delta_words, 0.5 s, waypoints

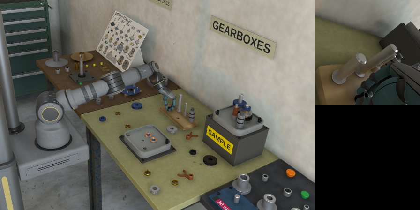R 114 907 1511, 0 100 0, 88 0 -47, 3, tips 12 31 105, 21 45 106, 5 47 105. Base. Camera 947, 3 51 86, 100 -6 0

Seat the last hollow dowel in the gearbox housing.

R left 1 up 36 near 3 close 3t501510497i499495498m500495498 B500500500
